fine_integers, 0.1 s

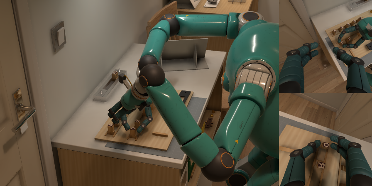R 469 251 53, 10 69 -71, 94 16 29, 25, tips 0 -22 146, 12 20 146, -12 21 146. L 472 369 180, 50 -36 -79, -58 -81 0, 38, tips 0 28 145, 12 -27 146, -12 -27 146. Base. Camera 119 1546 943, 21 -85 -49, -97 -22 -4
46880,25069,5262,-15718,-20856,-9360,2499,0,-2157,14560,1152,2038,14633,-1152,2064,14650,47182,36888,18011,26608,-8606,9227,3768,0,2799,14535,1151,-2679,14626,-1152,-2679,14626,0,0,0

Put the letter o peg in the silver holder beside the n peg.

46860,25030,4760,-15728,-20852,-9375,2499,0,-2119,14552,1151,2022,14631,-1151,2075,14645,47178,36891,18014,26608,-8605,9229,3823,0,2794,14541,1152,-2677,14609,-1152,-2676,14609,0,13,0
